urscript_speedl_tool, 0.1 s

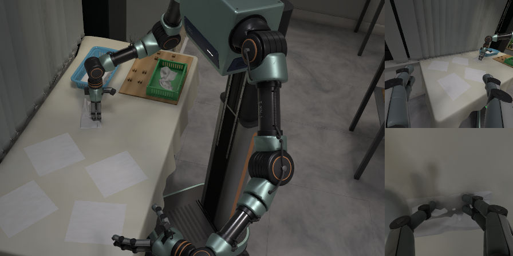R -277 1296 1431, 0 100 0, 12 0 -99, 48, tips 0 -32 146, 12 32 147, -12 33 146. L -41 1037 696, -75 23 62, 63 -1 77, 126, tips 0 75 145, 12 -74 147, -12 -74 147. Base. Camera 2064, 7 68 73, 99 -11 0

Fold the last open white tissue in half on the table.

speedl(in_tool([0.004, -0.009, 0.000, 0.00, 0.00, 0.00]), a=5) # right
rq_move(150) # right
set_thumb([0.000, -0.010, 0.001]) # right
set_index([0.000, 0.000, 0.000]) # right
set_middle([0.000, 0.000, 0.000]) # right
speedl(in_tool([0.000, 0.000, 0.000, 0.00, 0.00, 0.00]), a=5) # left
rq_move(0) # left
set_thumb([0.000, 0.000, 0.000]) # left
set_index([0.000, 0.000, 0.000]) # left
set_middle([0.000, 0.000, 0.000]) # left
set_base([0.000, 0.000, 0.00])
